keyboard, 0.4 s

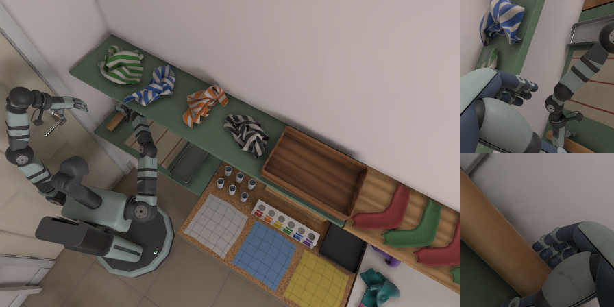R -584 1404 904, -23 96 13, -84 -27 47, 63, tips 12 2 105, 18 77 105, 3 77 105, -10 78 102. L -600 969 616, -3 100 7, -87 0 -50, 81, tips 13 10 103, 18 -89 104, 3 -90 105, -11 -90 102. Base. Camera 1431, 5 91 42, 100 -6 0

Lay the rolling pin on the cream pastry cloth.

R> d1 s1 x7 thumb 0 2 0 index 0 -5 0 middle 0 -5 0 ring 0 -6 0
